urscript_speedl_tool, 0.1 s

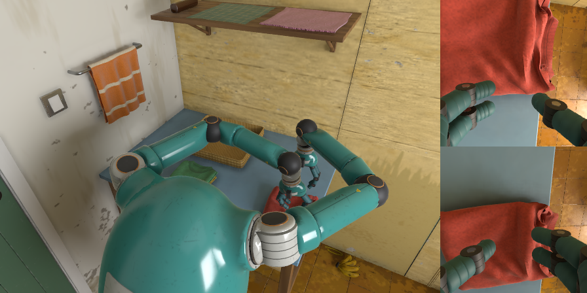R 292 818 844, 6 99 -8, 89 -9 -44, 36, tips 0 -27 146, 12 26 147, -12 26 147. L 236 822 729, 20 97 14, 88 -11 -47, 36, tips 0 27 146, 12 -26 147, -12 -26 147. Base. Camera 1718, -2 60 80, 100 4 0

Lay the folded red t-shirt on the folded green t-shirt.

speedl(in_tool([-0.002, -0.136, -0.017, -0.07, -0.02, -0.05]), a=5) # right
rq_move(177) # right
set_thumb([0.000, 0.000, 0.000]) # right
set_index([0.000, 0.010, 0.000]) # right
set_middle([0.000, 0.011, 0.000]) # right
speedl(in_tool([0.005, -0.132, -0.025, -0.08, 0.00, -0.06]), a=5) # left
rq_move(177) # left
set_thumb([0.000, 0.010, 0.000]) # left
set_index([0.000, 0.000, 0.000]) # left
set_middle([0.000, -0.011, 0.000]) # left
set_base([0.000, 0.000, 0.00])
